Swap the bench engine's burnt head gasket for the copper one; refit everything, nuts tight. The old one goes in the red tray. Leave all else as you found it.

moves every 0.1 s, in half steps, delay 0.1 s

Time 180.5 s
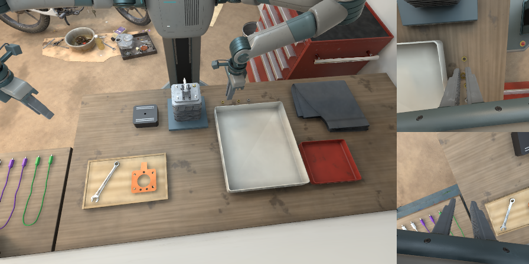C564 R373652337500600500591500459033e336597413 L541693387500600500482500598012e618595407

L511556507500508500500
L504532504
hold
hold
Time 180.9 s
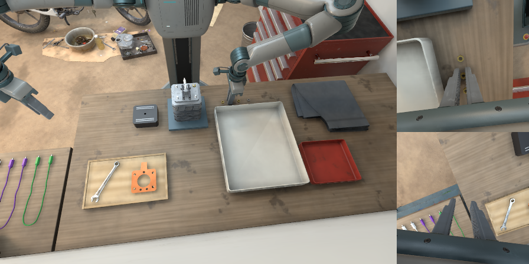C564 R373653337500600500591500459033e336597413 L544706389500600500490500599012e620602406

L502500502
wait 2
L502500502500500500510
L502500502500500500506
hold
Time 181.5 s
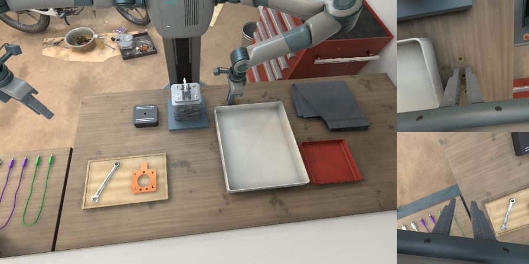C564 R373653337500600500591500459033e336597413 L544706389500600500490500599020e620603406

hold
L500490502
L496474502500502500500
L486444497500506500500
L467408492500514500500e476438496
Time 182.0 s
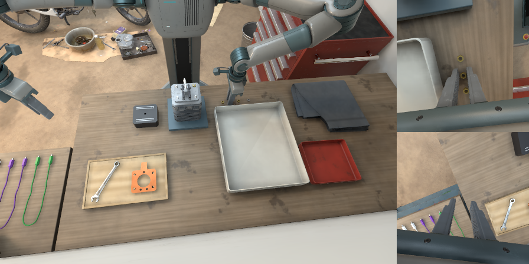C564 R373653337500600500591500459033e336597413 L544705389500600500490500600018e620602406

L443378486500524500500e457418487
L422360482500532500500e436404481
L406354479500536500500e424404476
L398352478500538500500e418406476
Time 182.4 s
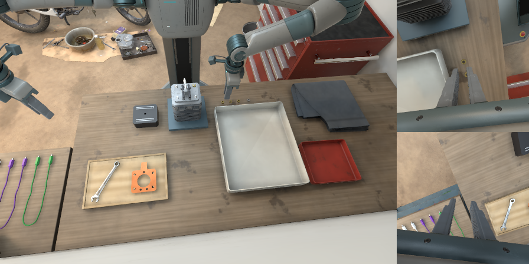C564 R373652337500600500591500459033e336597413 L537688387500600500501500600018e614591405

L394354476500540500500e412416475
L392356476500540500500e408424475
L392376476500538502500e406440473
L392406476500534502500e403458469
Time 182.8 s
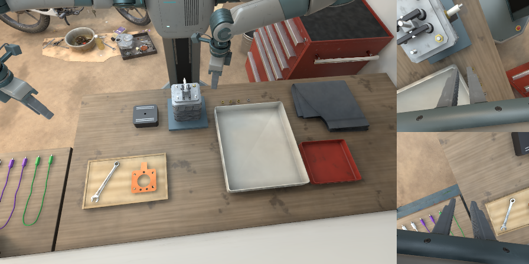C564 R373652337500600500591500459033e336597413 L520664382501600500523500597018e600576401

L410446481500526502500
L439486487500518500500
L469508494
L490512499
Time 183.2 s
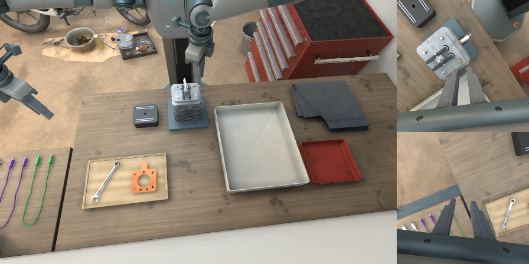C564 R373653337500600500591500459033e337598413 L504653379500600500538500592018e586570396

hold
hold
hold
hold
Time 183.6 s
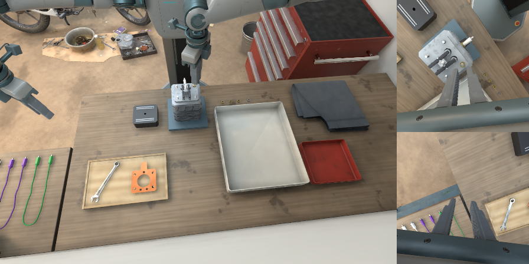C564 R374652337500600500591500459033e337597413 L503654378500600500540500592018e585571395

L502510502
L502522504
L504538504500498502500
L502546504
